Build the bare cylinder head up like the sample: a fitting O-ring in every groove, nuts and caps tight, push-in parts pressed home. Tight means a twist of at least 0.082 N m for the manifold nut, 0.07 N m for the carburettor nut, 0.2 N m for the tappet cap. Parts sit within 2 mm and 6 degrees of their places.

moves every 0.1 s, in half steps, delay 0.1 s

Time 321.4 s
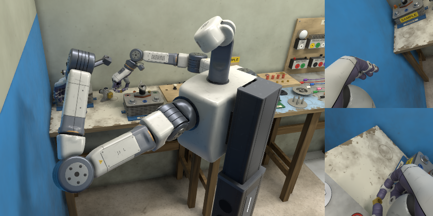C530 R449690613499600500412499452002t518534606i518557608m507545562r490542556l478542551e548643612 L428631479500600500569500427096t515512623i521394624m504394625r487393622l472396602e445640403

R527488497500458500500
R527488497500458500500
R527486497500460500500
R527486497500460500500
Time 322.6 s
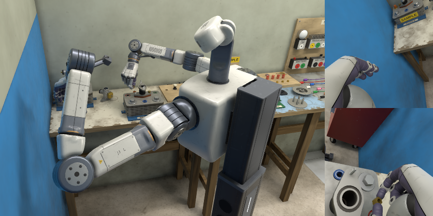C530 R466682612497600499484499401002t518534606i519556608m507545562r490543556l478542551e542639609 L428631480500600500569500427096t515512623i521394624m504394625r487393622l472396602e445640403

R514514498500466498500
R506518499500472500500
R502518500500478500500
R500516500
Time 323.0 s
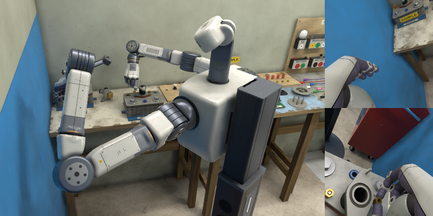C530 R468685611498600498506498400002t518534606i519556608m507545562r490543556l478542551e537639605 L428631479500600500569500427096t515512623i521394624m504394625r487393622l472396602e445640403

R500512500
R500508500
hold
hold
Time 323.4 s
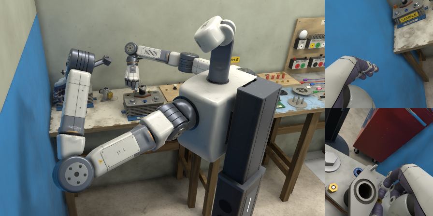C530 R468687611498600498509499400002t518534606i519556608m507545562r490543556l478542551e536640605 L428631479500600500569500427096t515512623i521394624m504394625r487393622l472396602e445640403

hold
R500502502
R498504502502498500500
R498508502
R498508500
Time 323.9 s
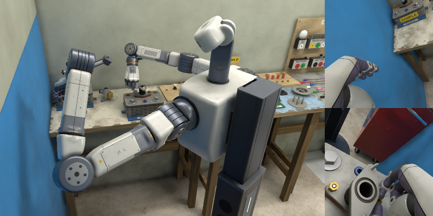C530 R468688611498600499510499400002t518534606i519556608m507545562r490543556l478542551e536640605 L428630480500600500569500427096t515512623i521394624m504394625r487393622l472396602e445640403

R500510500
R500510500
R500510500
R500512500
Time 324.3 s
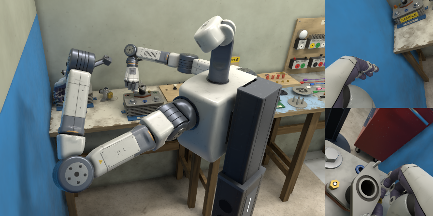C530 R468689611498600499510499400002t518534606i519556608m507545562r490543556l478542551e535641604 L428630479500600500569500427096t515512623i521394624m504394625r487393622l472396602e445640403

R500512500
R500500500
hold
hold
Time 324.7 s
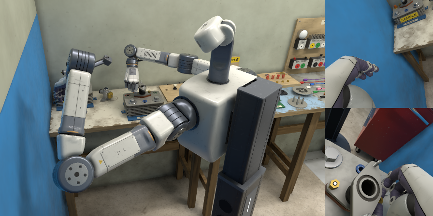C530 R468689611498600499510499400001t518535605i519556608m507545562r490543556l478542551e535641604 L428631480500600500569500427096t515512623i521394624m504394625r487393622l472396602e445640403

hold
hold
hold
R502492500
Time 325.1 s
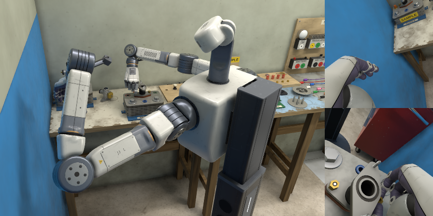C530 R468689611498600499510499400001t518535605i519556608m507545562r490543556l478542551e535641604 L428630479500600500569500427096t515512623i521394624m504394625r487393622l472396602e445640403

R502484500
R502486500
hold
hold
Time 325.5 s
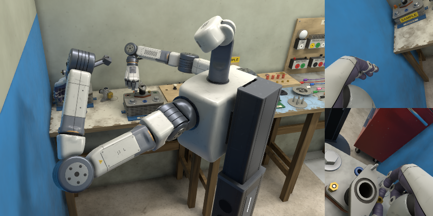C530 R468687611498600499510499400001t518535605i519556608m507545562r490543556l478542551e536640605 L428630479500600500569500427096t515512623i521394624m504394625r487393622l472396602e445640403

Rt501504499
hold
hold
R498504500498502500500
R498508500
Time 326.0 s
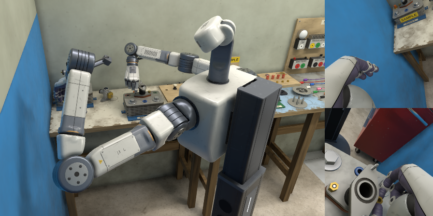C530 R468687611498600499510499400001t518534606i519556608m507545562r490543556l478542551e536640605 L428631479500600500569500427096t515512623i521394624m504394625r487393622l472396602e445640403

R498510500
R500510500
R500510500
R500510500
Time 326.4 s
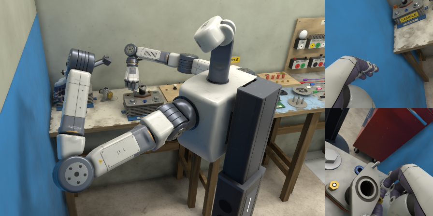C530 R468689611498600498509498400001t518534606i519556608m507545562r490543556l478542551e535641604 L428631480500600500569500427096t515512623i521394624m504394625r487393622l472396602e445640403

R500510500
hold
R500508502
hold
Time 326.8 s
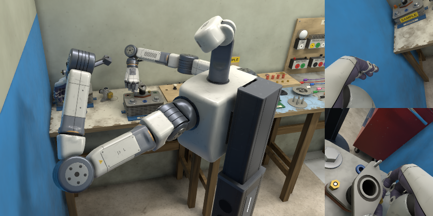C530 R468690611498600498509499400001t518534606i520556607m507545562r490543556l478542551e535642604 L428630479500600500569500427096t515512623i521394624m504394625r487393622l472396602e445640403

hold
hold
R500500502t501505498i500494498
hold
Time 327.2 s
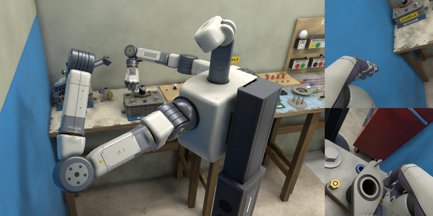C530 R468690611498600498509499400001t518534606i520556607m507545562r490543556l478542551e535642604 L428630479500600500569500427096t515512623i521394624m504394625r487393622l472396602e445640403

hold
hold
R500500500
hold
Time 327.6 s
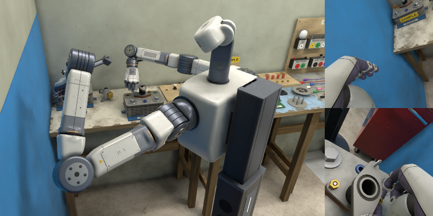C530 R468690611498600498509499400001t519534606i519556607m507545562r490543556l478542551e535642604 L428631479500600500569500427096t515512623i521394624m504394625r487393622l472396602e445640403

hold
hold
hold
Rt500503498i501496498
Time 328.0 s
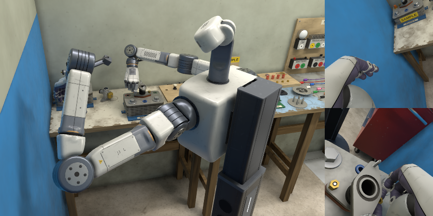C530 R468690611498600498509499400002t519534606i519556608m507545562r490543556l478542551e535642604 L428630479500600500569500427096t515512623i521394624m504394625r487393622l472396602e445640403

Rt500500499i500499500
Rt500498500i500502500
Rt500495501i499504500
Rt500494502i499504500
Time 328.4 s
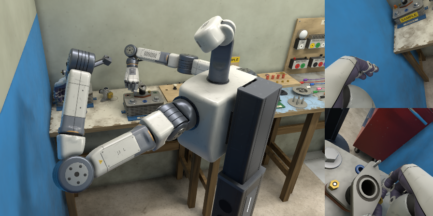C530 R468690611498600498509499400004t519533606i518558608m507545562r490543556l478542551e535642604 L428630479500600500569500427096t515512623i521394624m504394625r487393622l472396602e445640403

Rt500496500
Rt500501500i500504500m500499505r500498503l501498503
Rt499502499m500498507r500499503l501497504
R500496500m500499508r500498506l500499504
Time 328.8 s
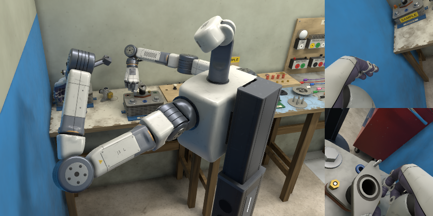C530 R468690611498600498509499400009t519530607i518563608m507544566r490542558l478540553e535642604 L428630479500600500569500427096t515512623i521394624m504394625r487393622l472396602e445640403

R502490500m500500506l500499502
R502482500m500500505l501498503
R502474500r500500502l501498503
R500476500r500500502
